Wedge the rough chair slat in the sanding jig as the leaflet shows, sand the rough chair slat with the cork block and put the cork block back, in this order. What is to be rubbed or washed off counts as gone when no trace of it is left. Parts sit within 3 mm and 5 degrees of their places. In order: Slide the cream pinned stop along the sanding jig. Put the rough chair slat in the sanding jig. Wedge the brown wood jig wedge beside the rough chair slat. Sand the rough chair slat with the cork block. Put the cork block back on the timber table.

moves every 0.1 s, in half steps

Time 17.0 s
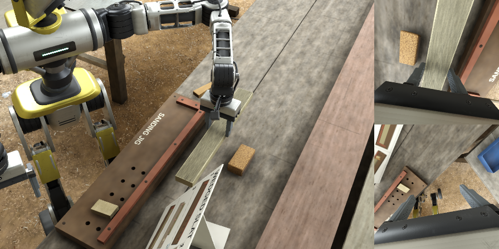C545 R407700387500600500413500451110e342657418 L526739483500600500412500548056e526676554

L395496504
L395498494500502500500
L395498485
L397498477
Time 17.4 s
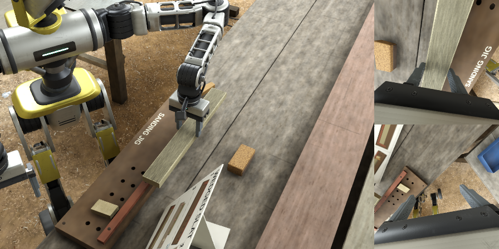C545 R407700387500600500413500451110e342657418 L503739481501600500412501548056e526675551

L397500472
L402502472e500488422
L407504474e495486420
L430514481499502503500
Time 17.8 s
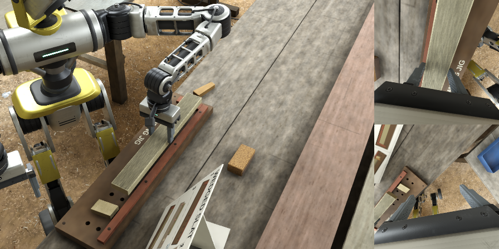C545 R407700387500600500413500451110e342657418 L483740476501600500412500548056e526673534

L461524488
L484520494
hold
hold
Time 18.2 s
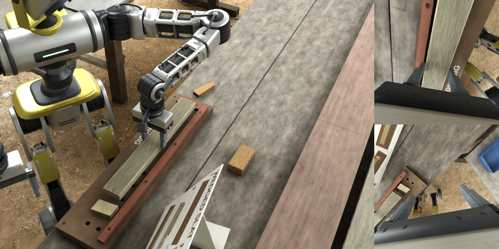C545 R407700387500600500413500451110e343657418 L479744475500600500413500549056e526675529

L500506500
L500518500
L501524502
L503522501
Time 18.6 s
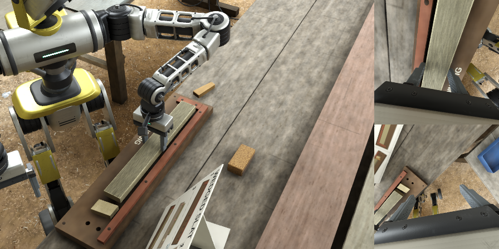C545 R407700387500600500413500451110e343657418 L480748475500600500413500549056e526676528

L508516503
L516510506
L518502505
L513498505
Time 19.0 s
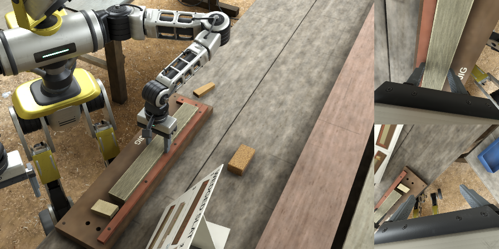C545 R407700387500600500413500451110e343657418 L482750476499600500413500548056e526678531

L508498503
hold
hold
L500498500500500500500
hold
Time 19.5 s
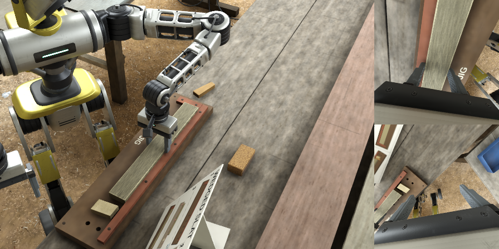C545 R407700387500600500413500451110e343657418 L482750476499600500413499549056e526678531

hold
hold
L501500502500500500518
hold
hold
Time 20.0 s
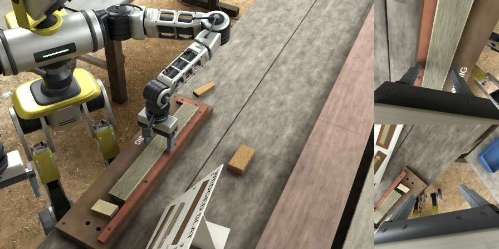C545 R407700387500600500413500451110e343657418 L483750476499600500413499549074e526678531

L500500500
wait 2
L504474505501500497500
L511450513501502497500
L528448540499506498500
